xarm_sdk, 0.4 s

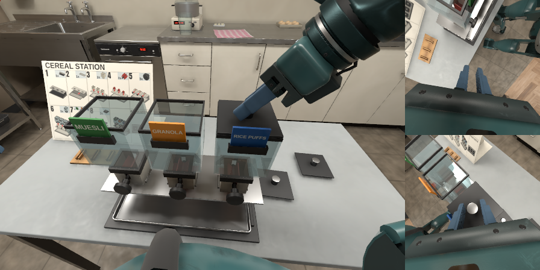R 335 -133 331, 41 40 -82, 70 -72 0, 35. L 326 262 301, 1 -16 -99, -100 -1 -1, 18. Base. Camera 112 -15 484, 73 -13 -67, -18 -98 0
right.set_servo_cartesian([335.4, -133.1, 331.4, -179.8, -34.8, 44.1])
right.set_gripper_position(267)
left.set_servo_cartesian([325.6, 262.4, 301.1, -179.7, -9.4, -89.4])
left.set_gripper_position(136)
base.move(0.0, 0.0, 0.0)

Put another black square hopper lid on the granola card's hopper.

right.set_servo_cartesian([337.7, -140.5, 357.6, -181.4, -33.9, 47.0])
right.set_gripper_position(313)
